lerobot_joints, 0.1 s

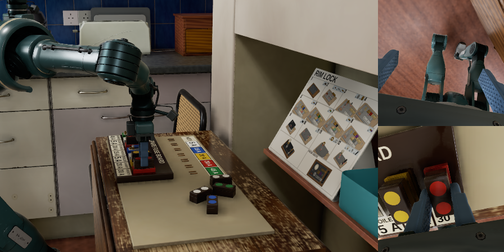R joints 29 94 -52 127 78 -69 77, 295 -391 813, 0 0 -100, -66 -75 0, 26. L joints 121 50 -89 126 -59 98 -102, 311 167 1076, 0 0 -100, 0 -100 0, 110. Torso joints 346. Base. Camera -702 -1288 1294, 77 57 -27, 60 -80 1
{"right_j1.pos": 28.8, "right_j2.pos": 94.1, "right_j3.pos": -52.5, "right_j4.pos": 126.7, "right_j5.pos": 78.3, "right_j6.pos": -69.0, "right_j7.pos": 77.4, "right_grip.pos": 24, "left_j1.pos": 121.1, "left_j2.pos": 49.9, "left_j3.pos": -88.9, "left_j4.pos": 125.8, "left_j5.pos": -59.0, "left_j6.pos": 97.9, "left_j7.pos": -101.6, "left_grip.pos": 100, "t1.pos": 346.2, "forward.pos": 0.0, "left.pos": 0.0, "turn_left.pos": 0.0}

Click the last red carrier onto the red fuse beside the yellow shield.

{"right_j1.pos": 28.7, "right_j2.pos": 94.0, "right_j3.pos": -52.5, "right_j4.pos": 126.6, "right_j5.pos": 78.3, "right_j6.pos": -68.9, "right_j7.pos": 77.3, "right_grip.pos": 37, "left_j1.pos": 121.0, "left_j2.pos": 50.0, "left_j3.pos": -89.0, "left_j4.pos": 125.9, "left_j5.pos": -59.1, "left_j6.pos": 97.8, "left_j7.pos": -101.6, "left_grip.pos": 100, "t1.pos": 346.5, "forward.pos": 0.1, "left.pos": 0.0, "turn_left.pos": 0.0}
